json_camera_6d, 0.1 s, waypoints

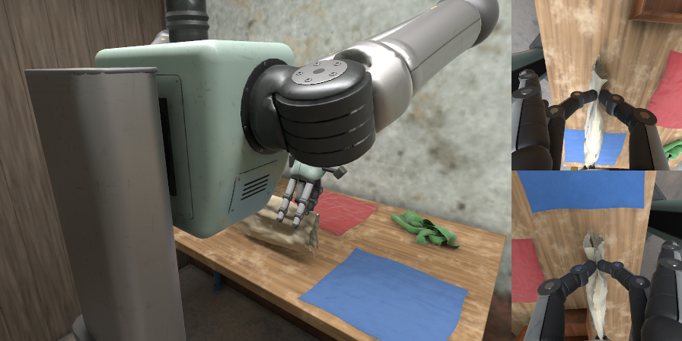R 132 96 810, 1 95 32, -66 25 -71, 0, tips 0 -10 143, 23 89 140, 0 8 144, -23 87 141. L -34 52 951, 2 95 32, 65 -25 71, 0, tips 0 11 143, 23 -85 143, 0 -6 143, -23 -78 145. Base. Camera 520, -2 -95 -32
{"right": {"position": [0.132, 0.096, 0.810], "rotation": [0.755, 0.198, -0.625, -0.656, 0.247, -0.714], "gripper": 0.000, "thumb": [0.000, -0.010, 0.143], "index": [0.023, 0.089, 0.140], "middle": [0.000, 0.008, 0.144], "ring": [-0.023, 0.087, 0.141]}, "left": {"position": [-0.034, 0.052, 0.951], "rotation": [-0.758, -0.196, 0.622, 0.652, -0.254, 0.714], "gripper": 0.000, "thumb": [0.000, 0.011, 0.143], "index": [0.023, -0.085, 0.143], "middle": [0.000, -0.006, 0.143], "ring": [-0.023, -0.078, 0.145]}, "base": [0.000, 0.000, 0.000]}

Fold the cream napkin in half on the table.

{"right": {"position": [0.145, 0.092, 0.824], "rotation": [0.755, 0.198, -0.625, -0.656, 0.247, -0.714], "gripper": 0.001, "thumb": [0.000, 0.006, 0.135], "index": [0.023, 0.090, 0.140], "middle": [0.000, -0.017, 0.130], "ring": [-0.023, 0.089, 0.140]}, "left": {"position": [-0.023, 0.048, 0.965], "rotation": [-0.758, -0.205, 0.619, 0.652, -0.255, 0.714], "gripper": 0.001, "thumb": [0.000, -0.005, 0.135], "index": [0.023, -0.090, 0.140], "middle": [0.000, 0.017, 0.130], "ring": [-0.023, -0.078, 0.145]}, "base": [0.000, 0.000, 0.000]}
